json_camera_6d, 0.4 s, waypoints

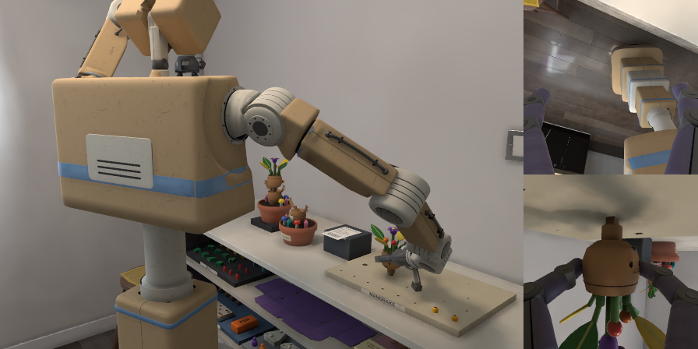R 376 241 1257, -12 22 97, -99 3 -12, 53, tips 0 -35 146, 0 35 146. L -243 -237 1445, 0 98 20, 86 10 -50, 126, tips 0 75 146, 0 -74 147. Base. Camera 565, -1 -98 -20
{"right": {"position": [0.376, 0.241, 1.257], "rotation": [0.057, 0.976, -0.211, -0.992, 0.031, -0.125], "gripper": 0.053, "thumb": [0.000, -0.035, 0.146], "index": [0.000, 0.035, 0.146]}, "left": {"position": [-0.243, -0.237, 1.445], "rotation": [0.506, -0.175, 0.845, 0.863, 0.100, -0.496], "gripper": 0.126, "thumb": [0.000, 0.075, 0.146], "index": [0.000, -0.074, 0.147]}, "base": [0.000, 0.000, 0.000]}

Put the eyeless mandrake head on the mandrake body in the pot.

{"right": {"position": [0.366, 0.187, 1.260], "rotation": [0.052, 0.976, -0.211, -0.993, 0.028, -0.115], "gripper": 0.038, "thumb": [0.000, -0.011, 0.140], "index": [0.000, 0.001, 0.136]}, "left": {"position": [-0.243, -0.237, 1.445], "rotation": [0.506, -0.176, 0.844, 0.863, 0.100, -0.496], "gripper": 0.126, "thumb": [0.000, 0.075, 0.146], "index": [0.000, -0.074, 0.147]}, "base": [0.000, 0.000, 0.000]}
